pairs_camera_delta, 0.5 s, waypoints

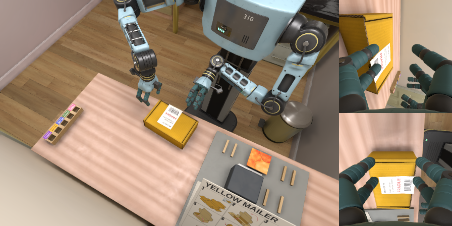R -89 -78 894, -2 50 87, 55 -72 43, 61, tips 19 -38 131, 19 38 131, -19 38 131, -19 -38 131. L 103 -42 900, -52 85 -8, -18 -20 -96, 49, tips 19 32 131, 19 -33 131, -19 -33 131, -19 33 131. Base. Camera 911, 0 -48 -88

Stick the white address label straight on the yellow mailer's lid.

R: position x=+42 y=+46 z=+5 rotation rx=+0.1 ry=-0.4 rz=-1.0 grip=-42 thumb thumb_x=+0 thumb_y=+18 thumb_z=-2 index index_x=+0 index_y=-21 index_z=-2 middle middle_x=+0 middle_y=-21 middle_z=-3 ring ring_x=+0 ring_y=+21 ring_z=-3 | L: position x=-12 y=+35 z=-13 rotation rx=+7.3 ry=+4.6 rz=-2.2 thumb thumb_x=+0 thumb_y=+0 thumb_z=+0 index index_x=+0 index_y=+0 index_z=+0 middle middle_x=+0 middle_y=+0 middle_z=-1 ring ring_x=+0 ring_y=+0 ring_z=+0 | base forward=+0 left=+0 turn_left=+0.0
